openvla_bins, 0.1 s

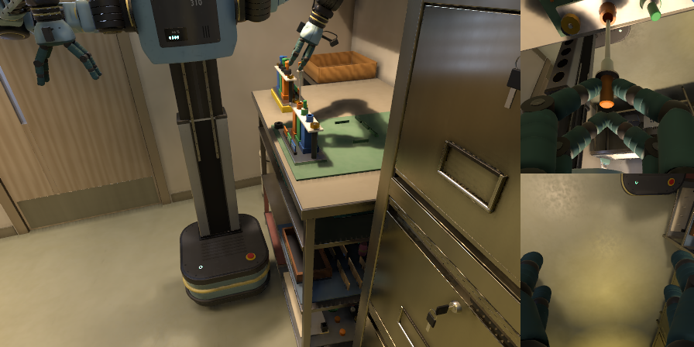R -503 -258 848, 6 85 52, 97 -16 16, 112, tips 19 -66 131, 19 66 131, -19 66 131, -19 -66 131. L 122 -370 1083, -41 75 52, -11 52 -84, 6, tips 18 11 130, 19 -11 130, -19 -5 130, -19 5 130. Base. Camera 1402, -6 -85 -52

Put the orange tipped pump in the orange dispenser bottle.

128 128 128 128 128 128 255 128 128 128 128 128 128 128 128 128 128 128 128 128 130 130 129 128 127 0 128 128 128 128 128 128 128 128 128 128 128 128 128 128 128
